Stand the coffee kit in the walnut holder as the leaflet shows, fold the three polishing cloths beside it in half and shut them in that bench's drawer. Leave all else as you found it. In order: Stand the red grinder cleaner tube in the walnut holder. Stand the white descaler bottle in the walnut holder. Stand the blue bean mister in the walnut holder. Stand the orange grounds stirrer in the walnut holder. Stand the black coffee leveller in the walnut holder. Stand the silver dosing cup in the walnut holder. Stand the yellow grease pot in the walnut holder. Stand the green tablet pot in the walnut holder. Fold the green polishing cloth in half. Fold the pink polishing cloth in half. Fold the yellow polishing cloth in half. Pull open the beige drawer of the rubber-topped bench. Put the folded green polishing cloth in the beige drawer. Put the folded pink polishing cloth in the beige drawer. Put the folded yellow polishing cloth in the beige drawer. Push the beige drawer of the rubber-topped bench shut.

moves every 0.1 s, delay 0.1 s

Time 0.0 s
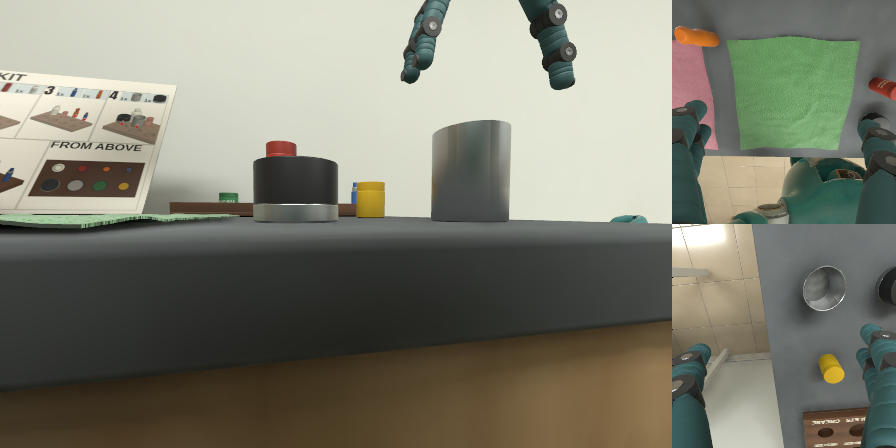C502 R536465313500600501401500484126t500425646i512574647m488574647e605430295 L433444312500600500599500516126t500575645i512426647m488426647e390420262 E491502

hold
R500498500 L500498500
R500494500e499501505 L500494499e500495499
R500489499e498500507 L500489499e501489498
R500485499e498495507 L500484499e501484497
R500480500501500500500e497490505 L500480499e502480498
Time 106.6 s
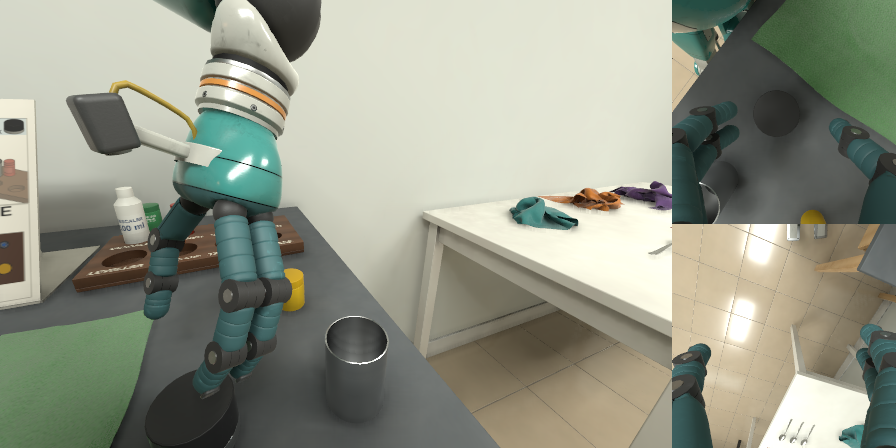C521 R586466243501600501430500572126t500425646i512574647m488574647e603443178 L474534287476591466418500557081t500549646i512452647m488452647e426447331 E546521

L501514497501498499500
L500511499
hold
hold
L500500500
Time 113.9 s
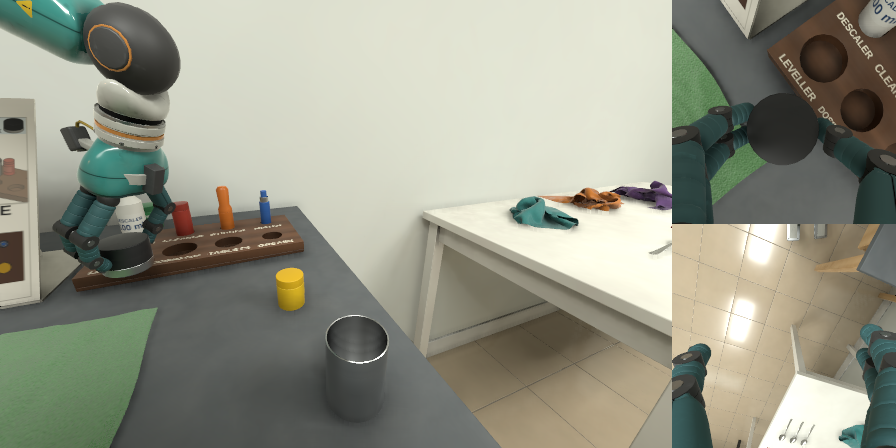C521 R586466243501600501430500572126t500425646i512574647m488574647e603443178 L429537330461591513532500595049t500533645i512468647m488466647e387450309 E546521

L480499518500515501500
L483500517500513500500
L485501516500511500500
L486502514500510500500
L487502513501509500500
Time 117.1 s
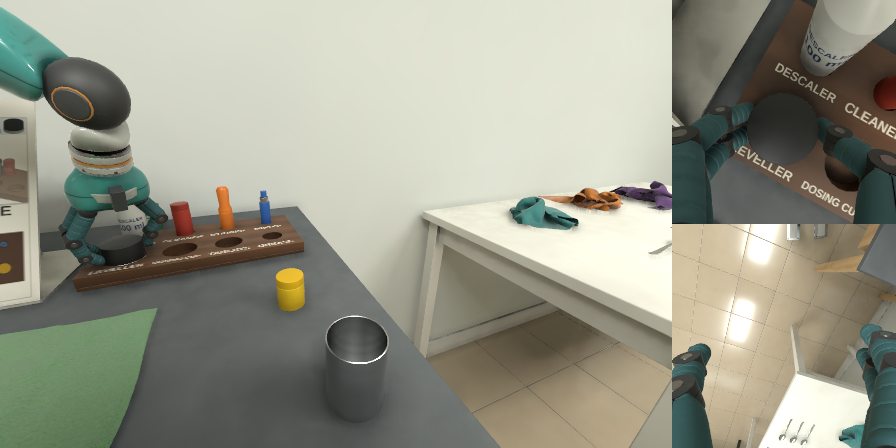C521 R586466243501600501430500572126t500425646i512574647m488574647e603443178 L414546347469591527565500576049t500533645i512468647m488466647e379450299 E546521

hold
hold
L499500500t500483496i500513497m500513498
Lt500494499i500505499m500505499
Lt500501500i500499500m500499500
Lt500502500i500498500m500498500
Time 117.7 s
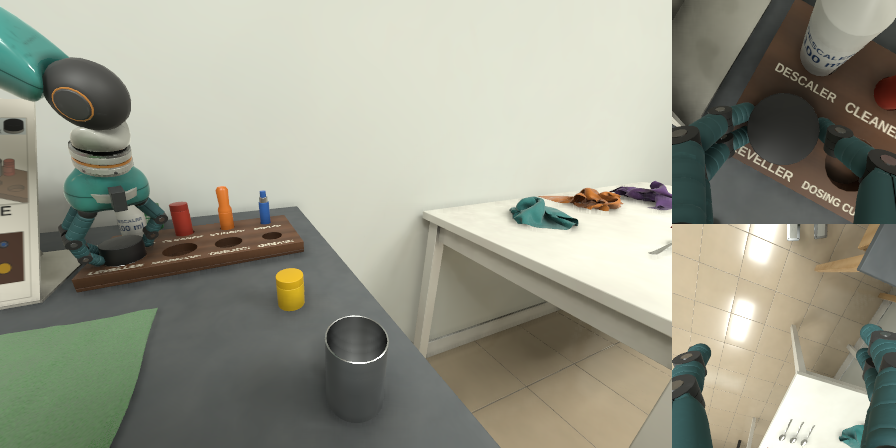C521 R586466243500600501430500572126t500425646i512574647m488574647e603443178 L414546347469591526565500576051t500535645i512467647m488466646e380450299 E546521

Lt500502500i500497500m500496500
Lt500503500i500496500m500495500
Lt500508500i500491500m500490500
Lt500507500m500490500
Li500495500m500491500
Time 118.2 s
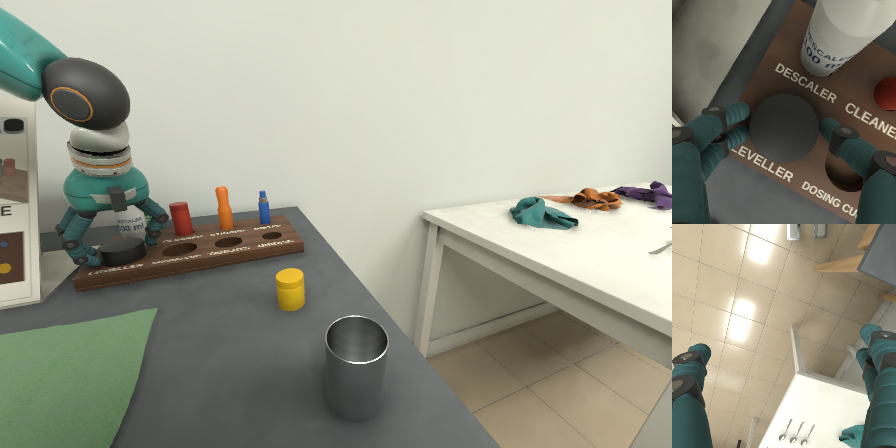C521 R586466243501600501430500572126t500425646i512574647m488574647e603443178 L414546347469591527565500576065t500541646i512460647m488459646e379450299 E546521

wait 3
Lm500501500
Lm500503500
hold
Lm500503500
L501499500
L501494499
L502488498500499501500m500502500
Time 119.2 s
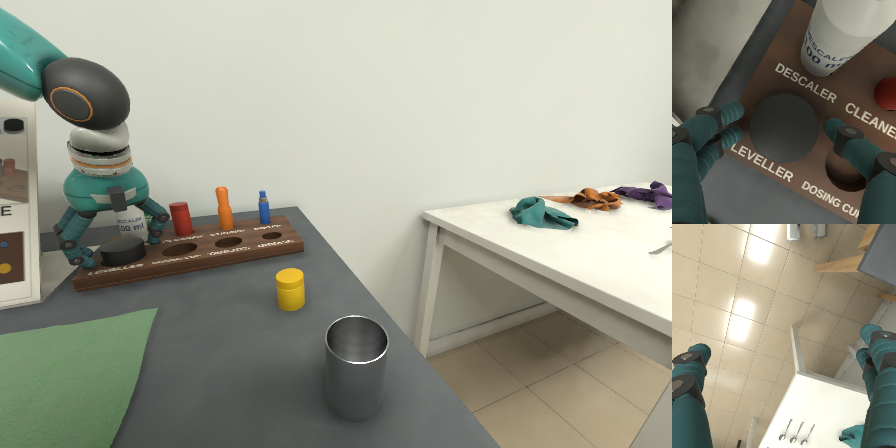C521 R586466243501600501430500572126t500425646i512574647m488574647e603443178 L414546347469591527565500576071t500544646i512458647m488455646e379450299 E546521

L504481497501498501500
L507476496501497501500
L513472494502494502500e500503501
L522473491503492503500i500499500m500499500e509503513
L535482489503488505500e526498535
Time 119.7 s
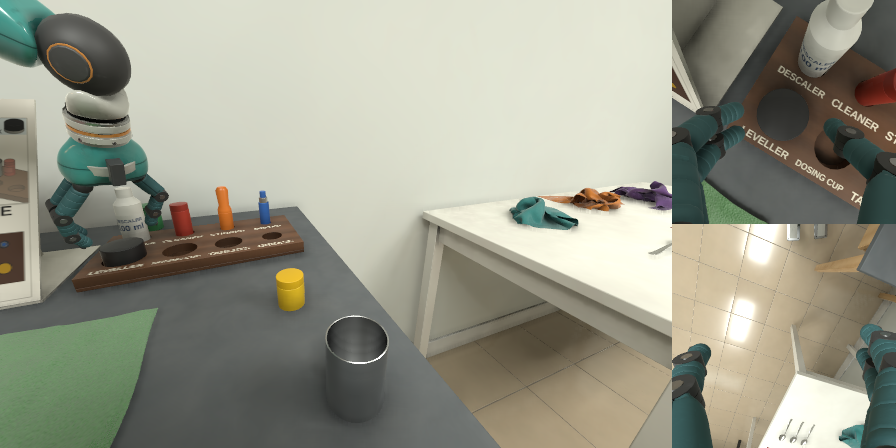C521 R586466243501600501430500572126t500425646i512574647m488574647e603443178 L418535345466590527561500579070t500544646i512458647m488457646e378450297 E546521

L545493487503484506500t500501500
L551497486503483506500i500499500
L552498485503483506500
L551499484503483507500i500499500
L551499485502482507500t500501500i500499500m500499500e572498535
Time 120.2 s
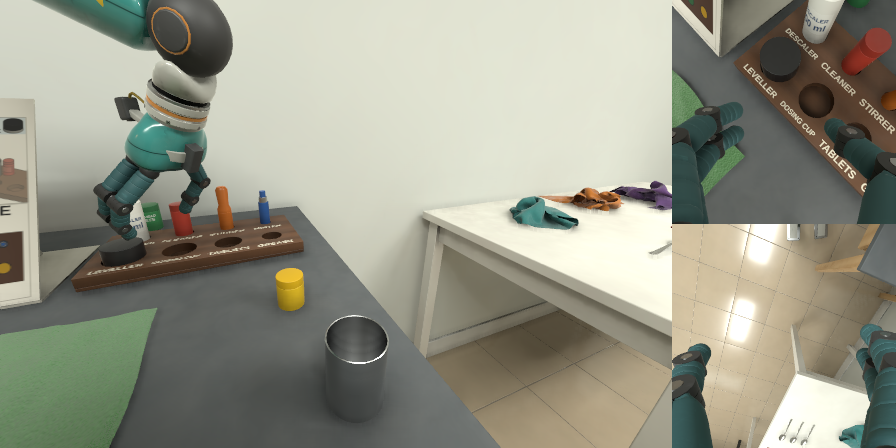C521 R586466243501600501430500572126t500425646i512574647m488574647e603442178 L440529337450584520538500593071t500545646i512457647m488456646e402448321 E546521

L550499485501482506500i500499500e570500525
L551499485501482507500t500501500i500498500e568502518
L551499485501483507500i500499500e566505511
L550499486500483507500t500501500i500499500m500499500e561507505
L550499485500483506500i500499500e558508501
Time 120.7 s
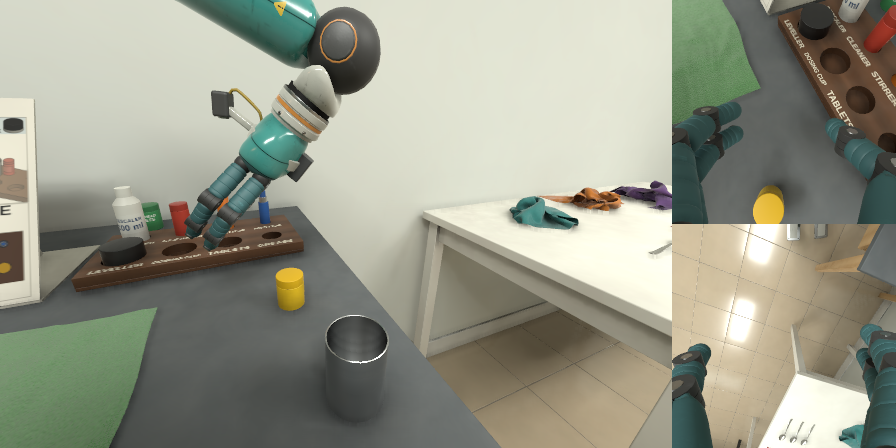C521 R586466243501600501430500572126t500425646i512574647m488574647e603442178 L467528329434575504506500600073t500546646i512455647m488456646e440449334 E546521

L549500485499483506500t500501500m500498500e558504495
L549499486499483507500t500501500e558501489
L550497486499483506500t500501500i500499500e556502485
L549500485498483506500t500501500e550513485
L549500486497483506500t500501500i500499500e545520485
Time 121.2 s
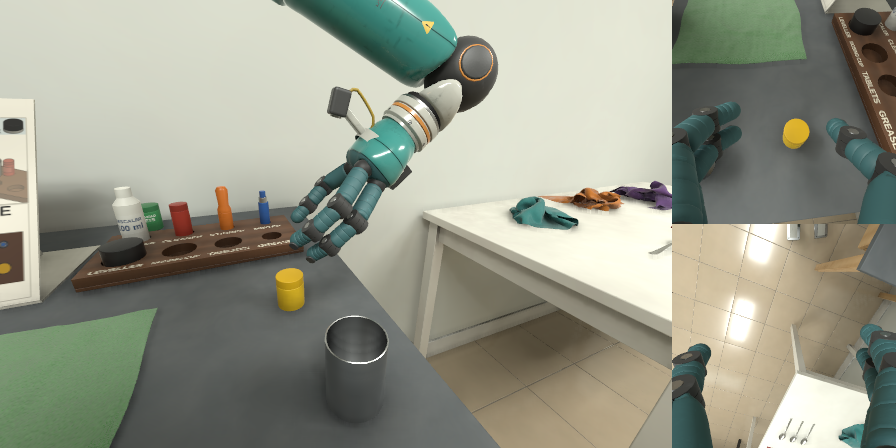C521 R586466243501600501430500572126t500425646i512574647m488574647e603442178 L494527320427566480474500596075t500547646i512455647m488454646e471452330 E546521

L545502486497483506500i500499500e542520482
L539507484497484506500e538521481
L526513482497487506500e526522485
L513521481497489505500
L502524483497492504500
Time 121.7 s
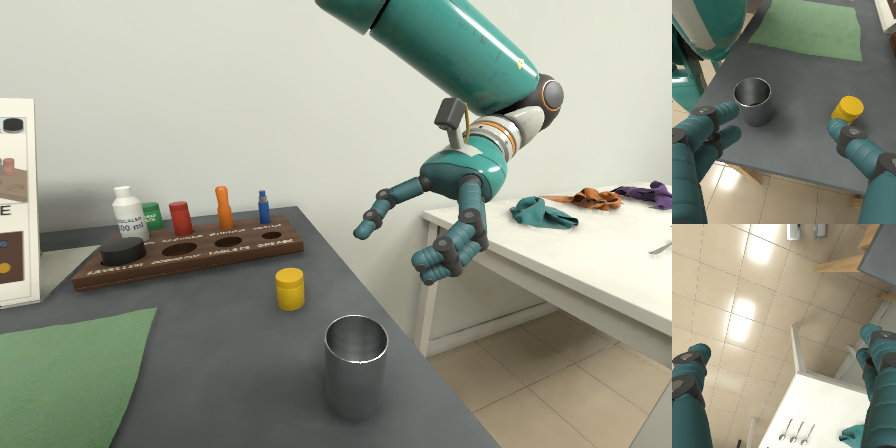C521 R586466243501600501430500572126t500425646i512574647m488574647e603442178 L516530311429555456447500585077t500548646i512454647m488454646e492463321 E546521

L496523485497495503500
L494522486498496503500
L495520488498497502500
L496515491499498502500
L497510494499498501500
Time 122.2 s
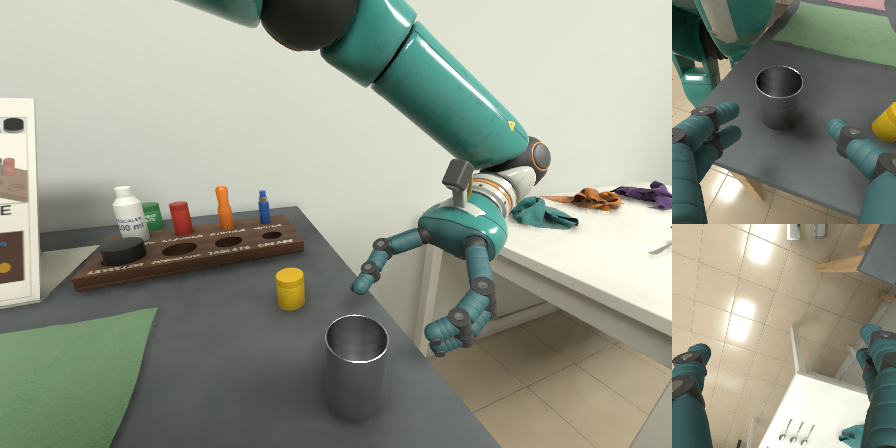C521 R586466243501600501430500572126t500425646i512574647m488574647e603442178 L515542302431548446438500579077t500548646i512454647m488454646e494473321 E546521

L498505497
hold
hold
hold
L497500497t500499500i500501500m500501500
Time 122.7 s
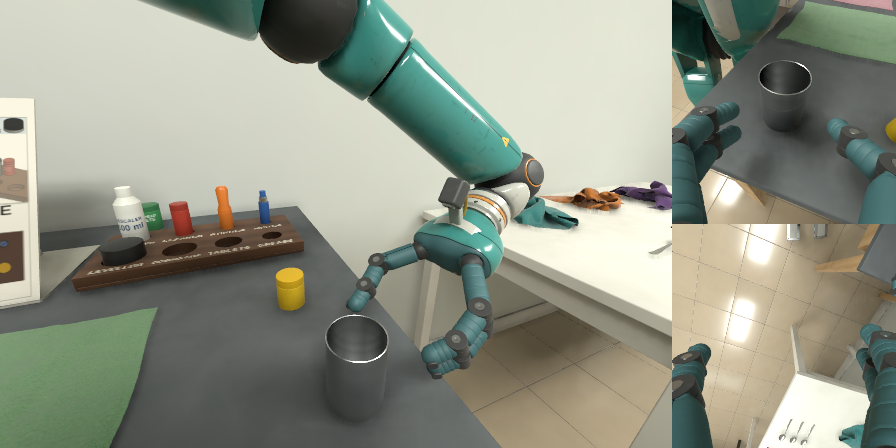C521 R586466243501600501430500572126t500425646i512574647m488574647e603442178 L514544300432547444437500578077t500548646i512454647m488454646e493475321 E546521

L492500494t500497500i500503500m500502500
L489500492t500495500i500504500m500504500
L487500490t500498500
L487501489t500497500i500503500m500504500
L488501490t500492499i500508499m500508500
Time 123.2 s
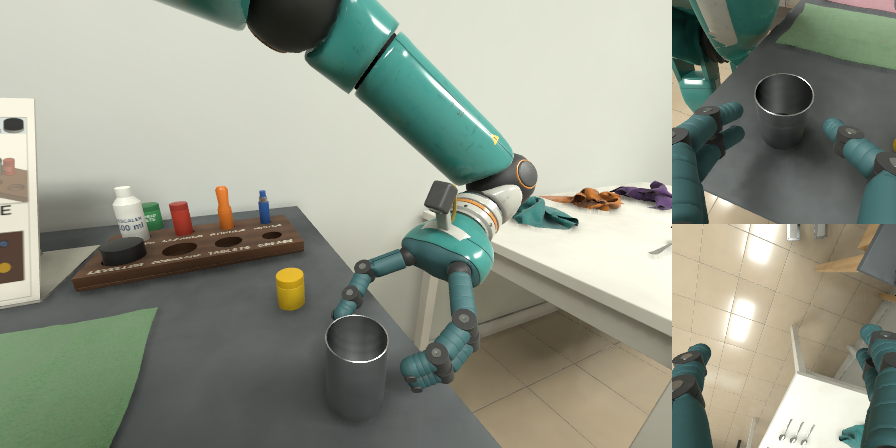C521 R586466243501600501430500572126t500425646i512574647m488574647e603442178 L509544297432547444437500578070t500544646i512457647m488457646e490472323 E546521

L490500492t500498500i500502500m500502500
L493500494m500499500
hold
L499500499
Li500499500
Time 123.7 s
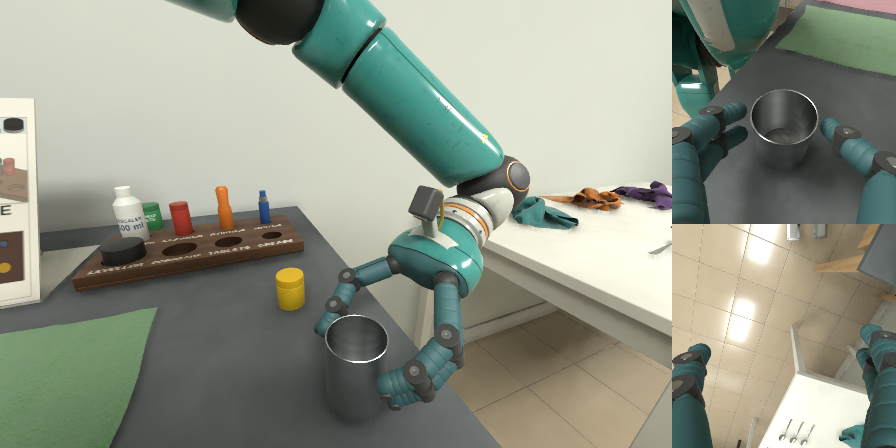C521 R586466243501600501430500572126t500425646i512574647m488574647e603442178 L505545293432547444437500578065t500541646i512460647m488459646e487470325 E546521

hold
Lt500496500i500504500m500504500
Lt500495500i500505500m500505500
Lt500495500i500505500m500505500
Lt500495500i500505500m500505500
Lt500495500i500505500m500505500
Lt500495500i500505500m500505500
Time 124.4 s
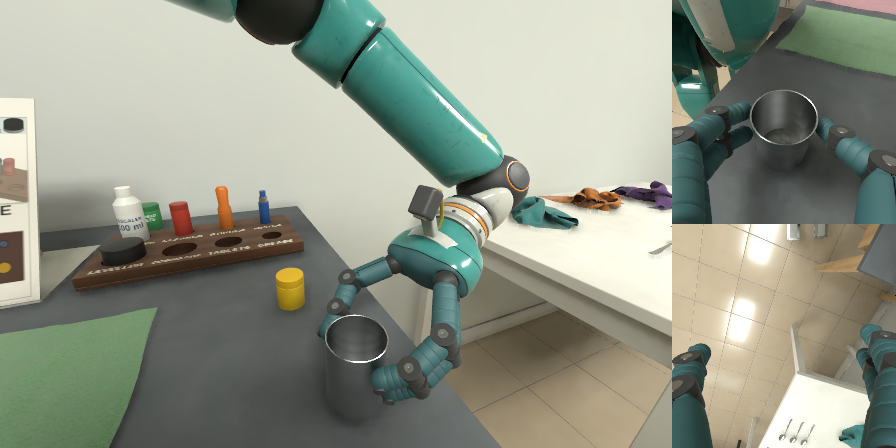C521 R586466243501600501430500572126t500425646i512574647m488574647e603442178 L505544293432547444437500578054t500536646i512465647m488464646e487470325 E546521

Lt500495500i500505500m500505500
Lt500499500i500505500m500501500
Lt500496499i500503499m500502500
Lt500491498i500505499m500505499
Lt500487497i500508498m500508499
Lt500489497
Lt500488497i500509498m500509498
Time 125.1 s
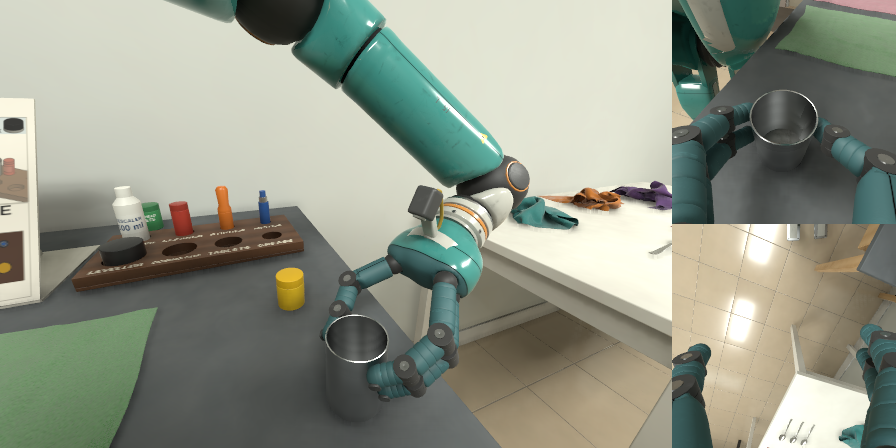C521 R586466243501600501430500572126t500425646i512574647m488574647e603442178 L505545293432547444437500578046t500531645i512469647m488468646e487470325 E546521

hold
hold
L500495501
L499490501
L498484502
L498479502
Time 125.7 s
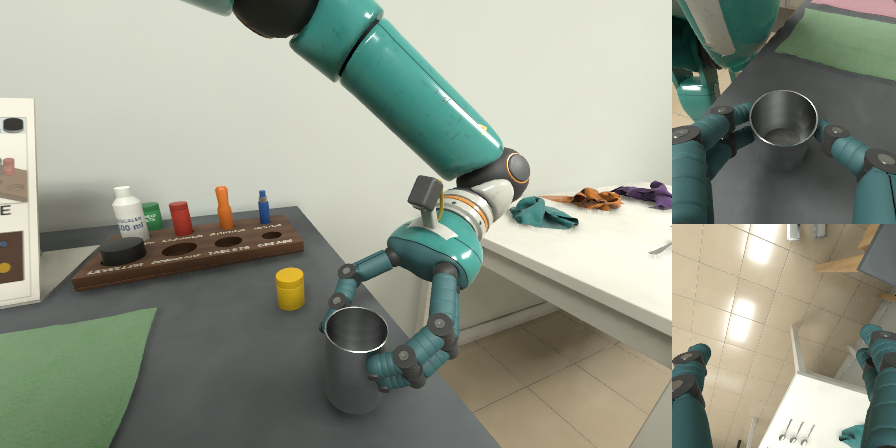C521 R586466243501600501430500572126t500425646i512574647m488574647e603442178 L505542293432547444437500578045t500531645i512469646m488468646e486468326 E546521

L497474503
L494471505500502501500
L488473510500506501500
L482478516500510500500
L477489520500513500500
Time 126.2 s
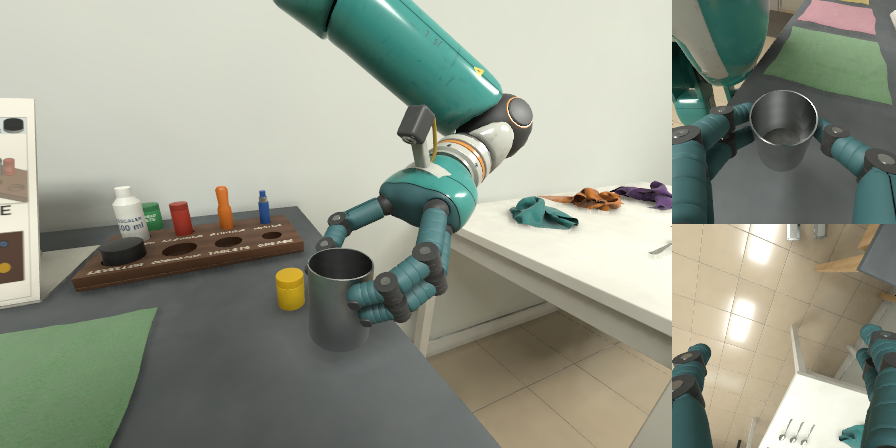C521 R586466243501600501430500572126t500425646i512574647m488574647e603442178 L500528297428547449442500581045t500531645i512469646m488468646e481459327 E546521

L474498522500515501500
L473501523500516501500
L473501523500517500500
L473502523500516500500
L472502523500516501500e489493503
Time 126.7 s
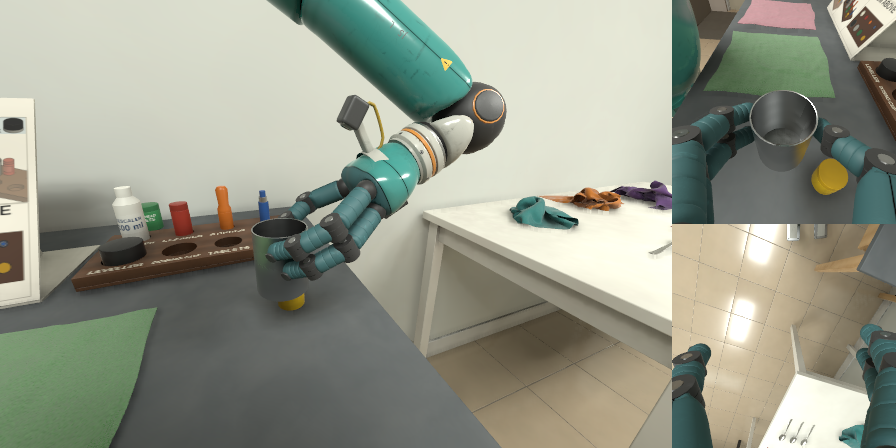C521 R586466243501600501430500572126t500425646i512574647m488574647e603443178 L486527310417547471467500594045t500531645i512469646m488468646e475454329 E546521

L472502522500516501500e489492502
L473501522500517500500
L473501522500517500500
L473502522500516500500
L472502523500516500500
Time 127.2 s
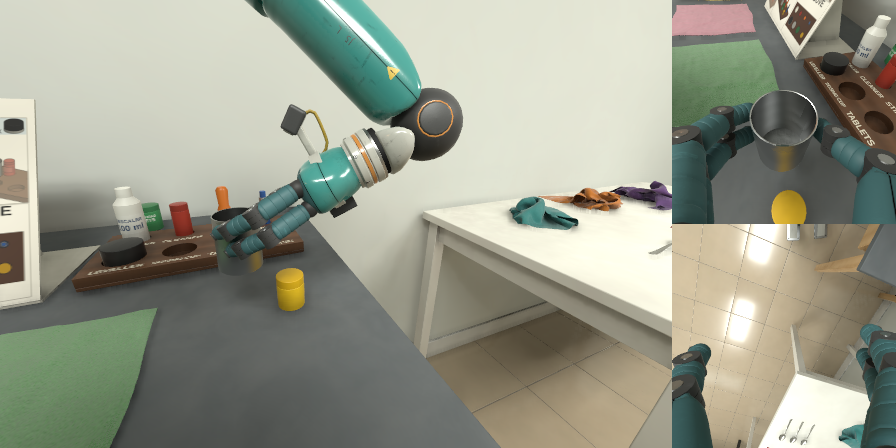C521 R586466243501600501430500572126t500425646i512574647m488574647e603443178 L471528323412547497497500600045t500531645i512469646m488468646e468451331 E546521

L472502523500516500500
L472502522500516501500
L472501522500516501500
L472501523501516500500
L472502522501516500500
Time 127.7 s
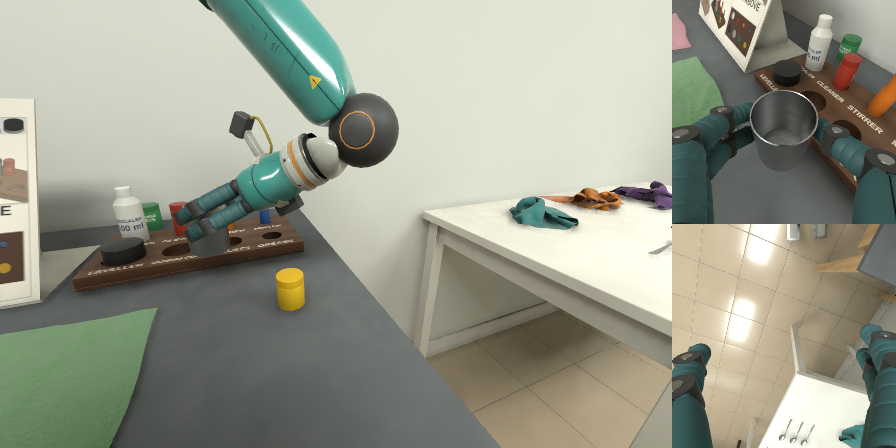C521 R586466243500600501430500572126t500425646i512574647m488574647e603443178 L455529336415547524527500596045t500531645i512469646m488468646e456448333 E546521

L473504521500514500500
L474506520500511500500e476497500
L476506518500509500500
L479507515500507500500e477504500
L481506514500505500500e474509500
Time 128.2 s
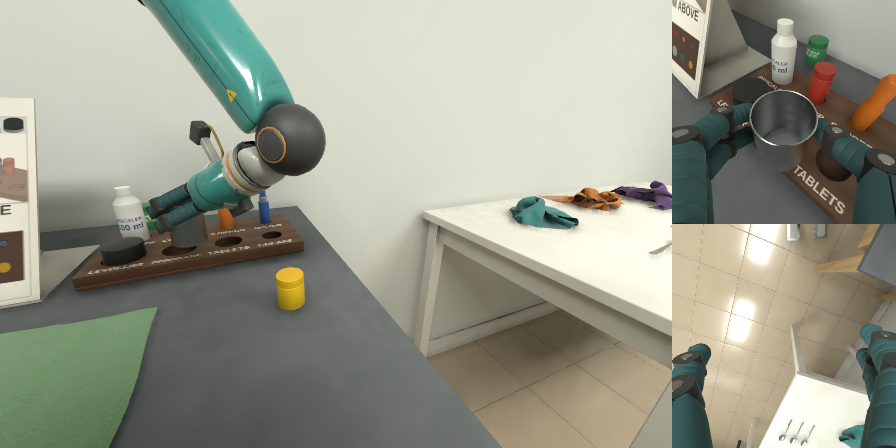C521 R586466243500600501430500572126t500425646i512574647m488574647e603443178 L442532347422547542547500588045t500531645i512469646m488468646e442446333 E546521

L481507513500505501500e473511500
L484507511500505501500e477511499
L487507509500504500500
L493507506
L498508501
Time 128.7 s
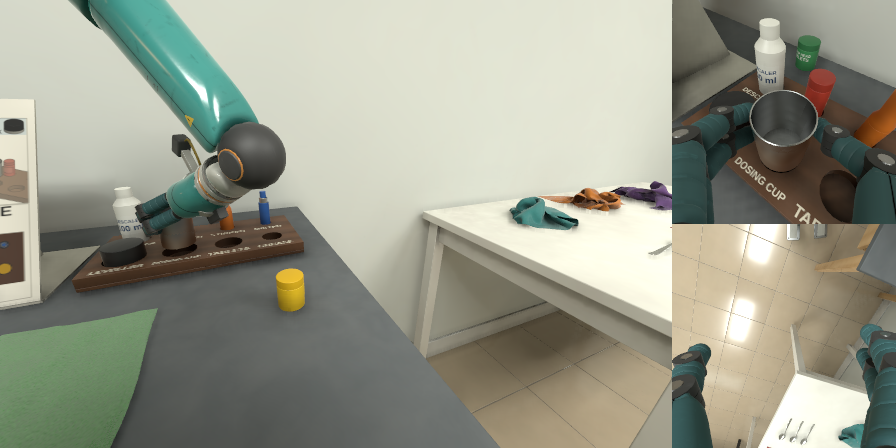C521 R586466243501600501430500572126t500425646i512574647m488574647e603443178 L433536353426547548554500584045t500531645i512469646m488468646e429451333 E546521

L501505500
hold
hold
hold
L499500500
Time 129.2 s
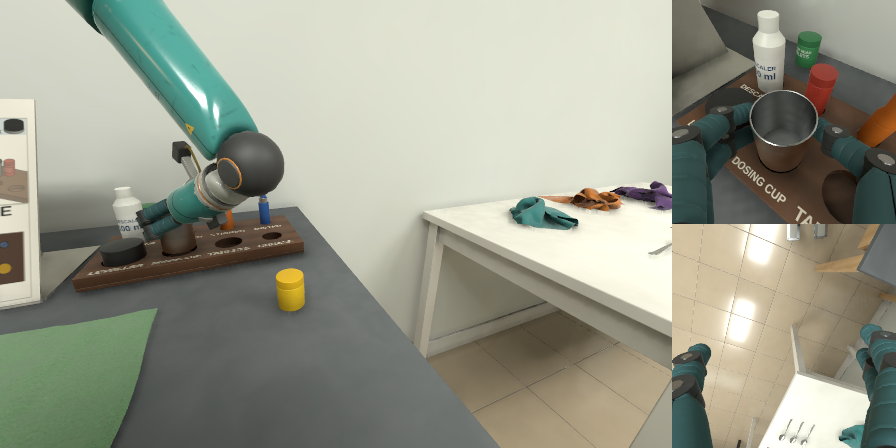C521 R586466243501600501430500572126t500425646i512574647m488574647e603443178 L433538353426547548554500584045t500531645i512469646m488468646e430452333 E546521

L499501500
L499503500
L500503500
hold
L500500500
hold
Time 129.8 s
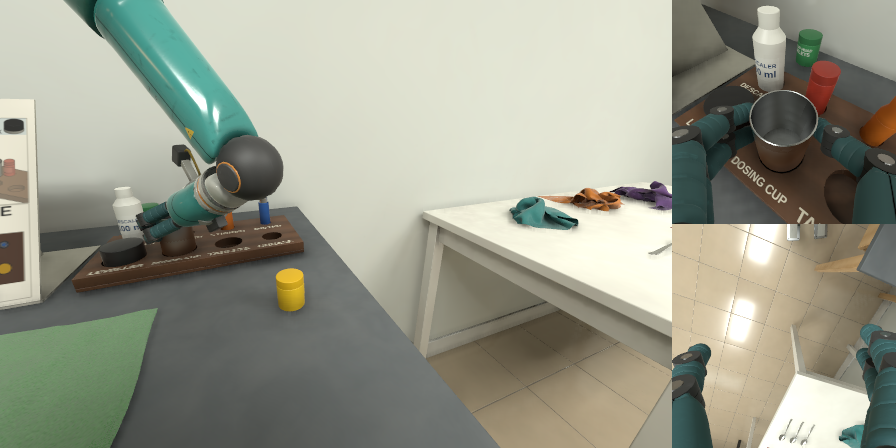C521 R586466243501600501430500572126t500425646i512574647m488574647e603443178 L433539354426547548554500584045t500531645i512469646m488468646e430453334 E546521

hold
L500500500
L500501500
L500502500
L500503500
L500504500
L500504500
L500504500
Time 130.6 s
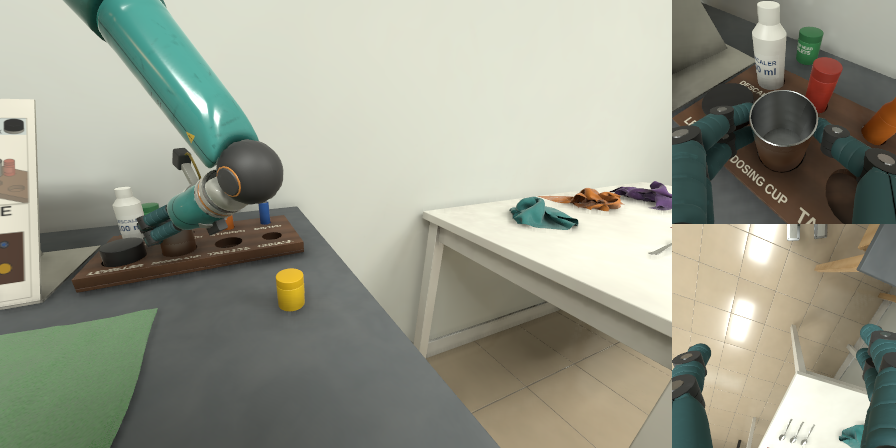C521 R586466243501600501430500572126t500425646i512574647m488574647e603443178 L433541354426547548554500584045t500531645i512469646m488468646e431454334 E546521

L500504500e499506501
L500504500e497507501
L500503500e497507501
L500501500
hold
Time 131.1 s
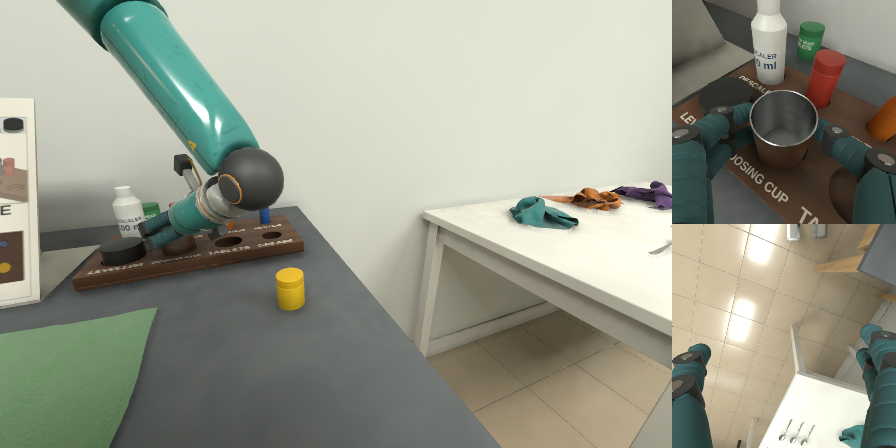C521 R586466243501600501430500572126t500425646i512574647m488574647e603442178 L433542354426547548554500584045t500531645i512469646m488468646e430456334 E546521

hold
hold
L500501500t500492499i500507499m500507499
Lt500497500i500502500m500502500
Lt500501500i500499500m500499500
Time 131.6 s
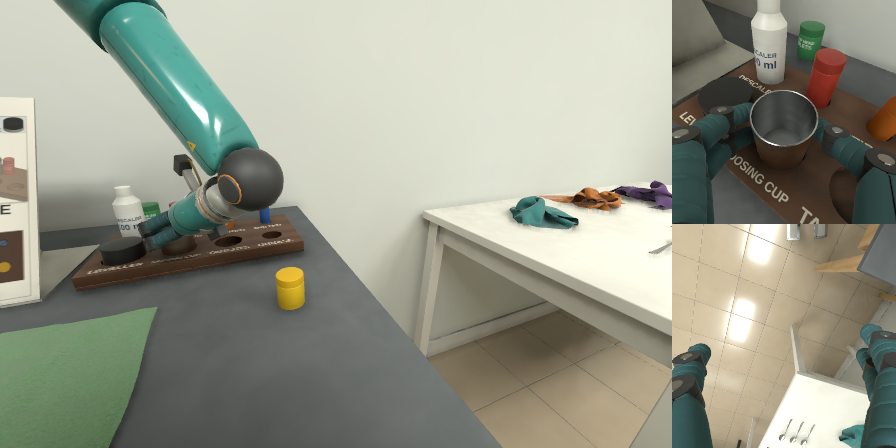C521 R586466243501600501430500572126t500425646i512574647m488574647e603442178 L433543354426547548554500584046t500532646i512469647m488468646e430456335 E546521

Lt500502500i500498500m500498500
Lt500503500i500497500m500497500
Lt500504500i500496500m500496500
Lt500508500i500492500m500493500
hold
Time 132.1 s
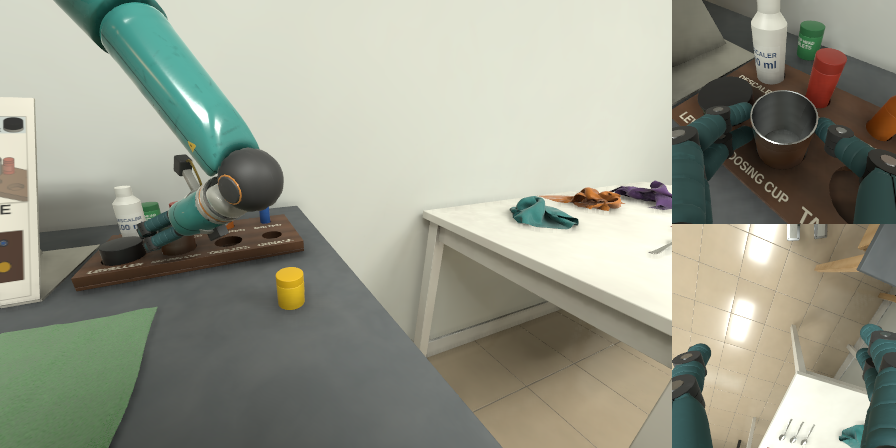C521 R586466243501600501430500572126t500425646i512574647m488574647e603442178 L433543354426547548554500584054t500536646i512465647m488464646e430456335 E546521

hold
hold
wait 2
L504497498
L508494495
L513491492500499499500
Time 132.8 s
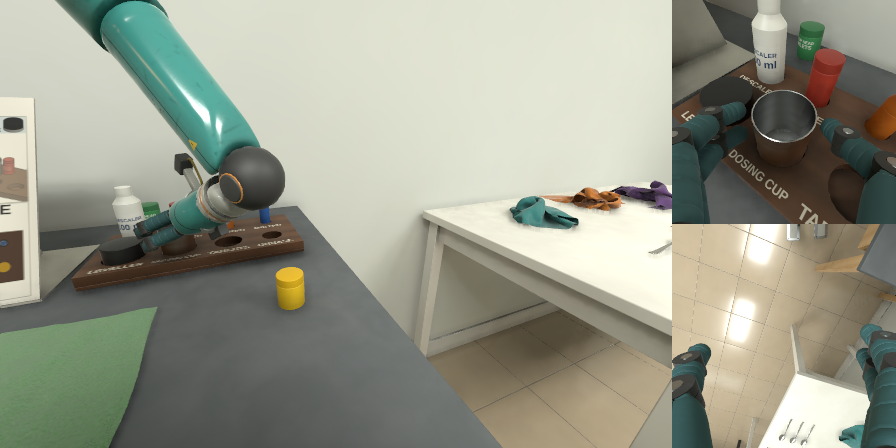C521 R586466243501600501430500572126t500425646i512574647m488574647e603442178 L434542353426547548554500584065t500542646i512459647m488460646e430456335 E546521

L516489489500498499500
L521488487500498499500
L525488486499497500500
L530489485499495499500
L535491484499494498500t500499500i500501500m500501500
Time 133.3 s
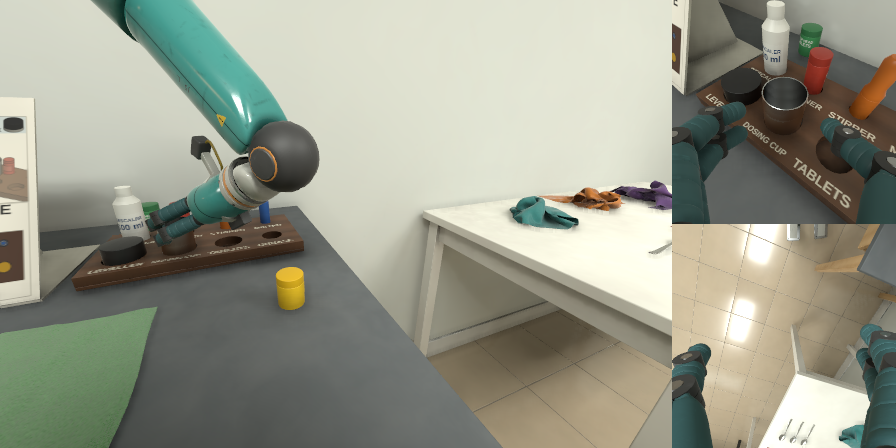C521 R586466243501600501430500572126t500425646i512574647m488574647e603442179 L444536346425548544551500586065t500542646i512459647m488459646e436455335 E546521

L541494483499493498500e539499500
L544497483499492498500e548495497
L546498482499491498500i500501500e551491492
L545497482499491498500e549493490
L545496482499492498500t500496500i500503500m500503500e542497489
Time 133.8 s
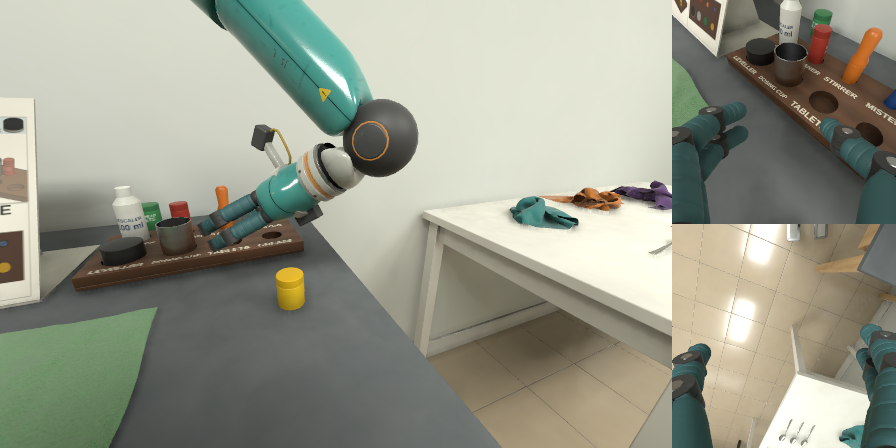C521 R586466243501600501430500572126t500425646i512574647m488574647e603443178 L467533337421552532538500593064t500541646i512460647m488460646e458453334 E546521

L545499482499492498500t500499500i500501500m500501500e542498487
L544497483500492497500t500496500i500503500m500503500e538497485
L542499483499492498500t500500499i500501500m500501500e533504486
L535505485499493498500t500501500
L527512487500494498500
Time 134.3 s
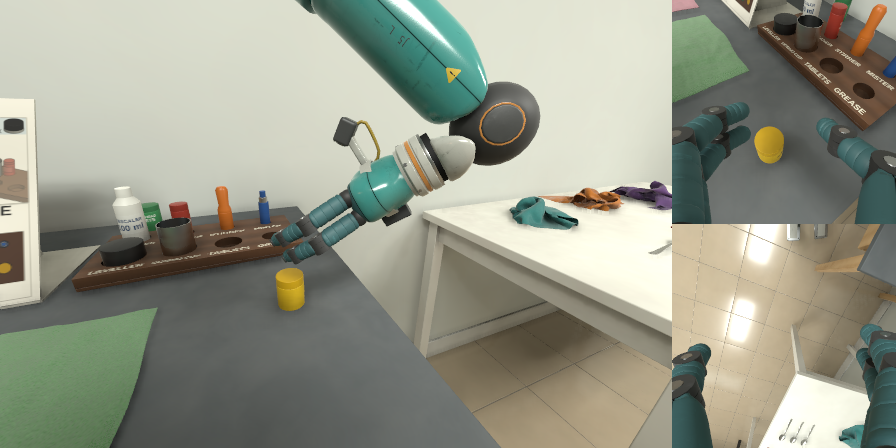C521 R586466243501600501430500572126t500425646i512574647m488574647e603443178 L491533327419555520523500597059t500538645i512462647m488462646e480452327 E546521

L514520491t500501500
L505523494
L499523497
L497520498
L497515499
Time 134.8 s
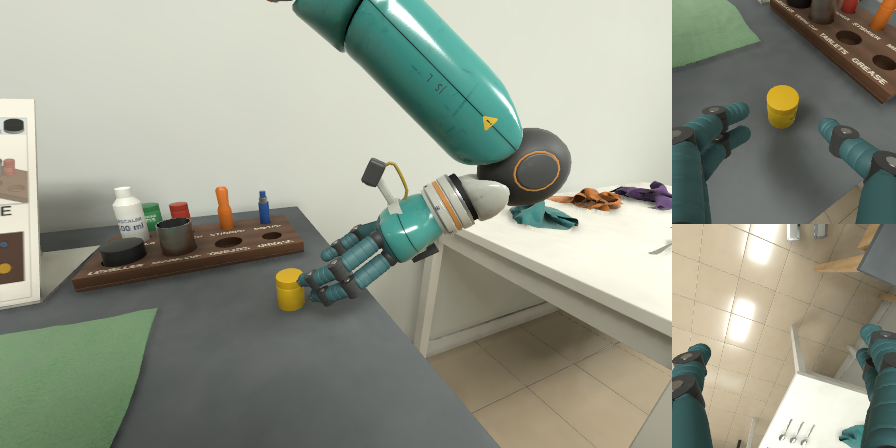C521 R586466243501600501430500572126t500425646i512574647m488574647e603443178 L496544323419556516519500598060t500539645i512462647m488462646e488461324 E546521

L498510499
L499505499
L500502500
hold
L500500500500499500500
hold
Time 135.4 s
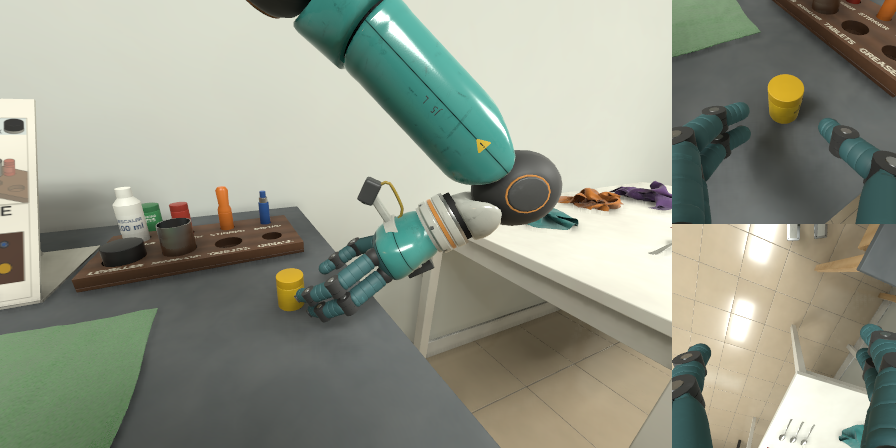C521 R586466243501600501430500572126t500425646i512574647m488574647e603443178 L495547322419556516520500598060t500539645i512462647m488462646e488465324 E546521

Lt500499500i500501500
L496500501t500496500i500503500m500503500
L492500502t500497500m500502500
L489501503t500497500m500503500
L487502503t500498500i500502500
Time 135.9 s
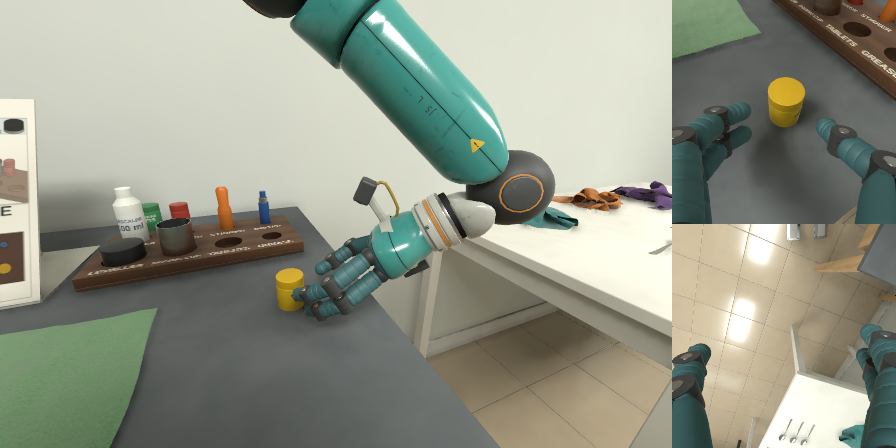C521 R586466243501600501430500572126t500425646i512574647m488574647e603443178 L493547323419556516519500598056t500537645i512464647m488464647e487464325 E546521

L486502502t500496500i500503500m500503500
L487501502t500498500i500502500
L490501502t500497500i500503500m500503500
L493501502t500501500i500501500m500501500
Lt500501500
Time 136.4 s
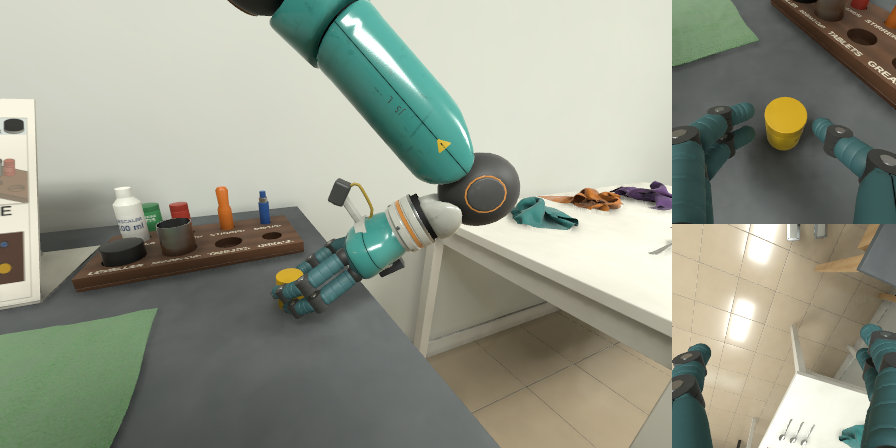C521 R586466243501600501430500572126t500425646i512574647m488574647e603443178 L487548324419556516519500598049t500534645i512467647m488467647e482463327 E546521

Lt500501500
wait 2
Lt500495500i500505500m500505500
hold
Lt500495500i500506500m500505500
Lt500495500i500506500m500505500
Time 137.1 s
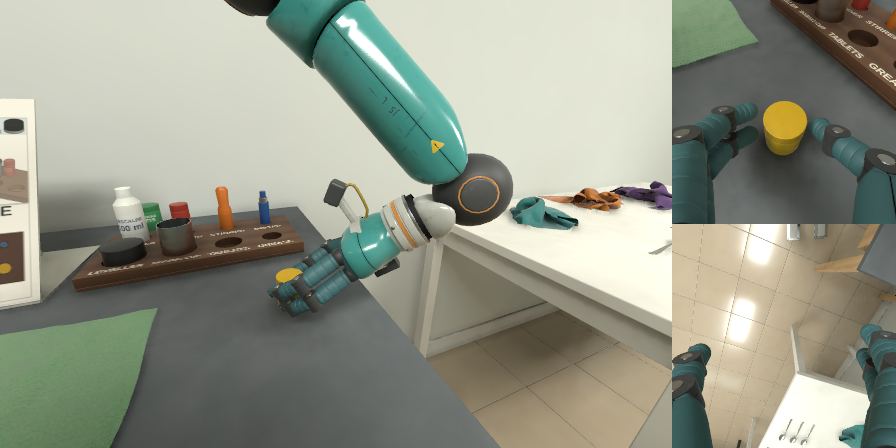C521 R586466243501600501430500572126t500425646i512574647m488574647e603443178 L486548324419556516519500598043t500531645i512471647m488471647e482463328 E546521

Lt500495500i500506500m500505500
Lt500495500i500506500m500505500
Lt500495500i500506500m500505500
Lt500499500i500501500m500501500
Lt500496499i500503499m500502499
Lt500492498i500506498m500505499
